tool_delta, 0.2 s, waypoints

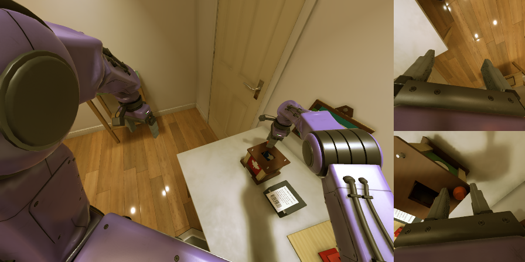R 391 559 431, 0 100 -1, 37 1 93, 42. L -210 386 354, 0 100 0, -95 0 30, 94. Base. Camera 714, 0 74 68, 100 0 0

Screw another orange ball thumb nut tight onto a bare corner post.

R500500474500500500500 L500500500 B500500500
